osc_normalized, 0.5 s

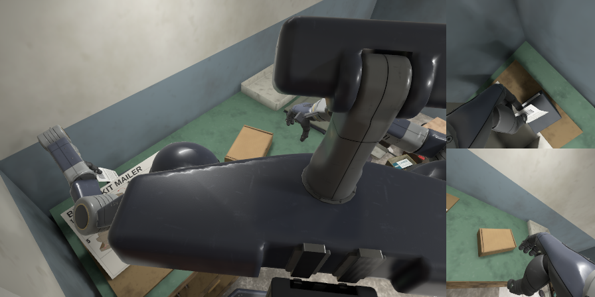R 513 -60 1187, 6 3 -100, 88 47 7, 66, tips 15 7 124, 21 87 126, 4 88 125, -12 88 121, -28 89 109. L 367 648 1041, 48 -47 -74, 53 -52 67, 0, tips 15 -41 123, 17 -53 124, 7 -44 67, -10 -41 59, -22 -40 53. Base. Camera -188 115 1840, 67 8 -74, 10 -99 -1

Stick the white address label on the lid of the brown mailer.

[0.013, -0.035, -0.035, -0.003, 0.002, 0.056, -0.01, -0.001, 0.080, 0.000, 0.000, -0.069, 0.000, 0.000, -0.077, 0.000, 0.000, -0.075, 0.000, 0.005, -0.064, -0.002, 0.295, -0.340, 0.334, -0.013, 0.001, -0.562, 1.00, 0.000, 0.000, 0.000, 0.000, 0.000, 0.000, 0.000, 0.000, 0.000, 0.000, 0.000, 0.000, 0.000, 0.000, 0.000, 0.000, 0.000, 0.000]
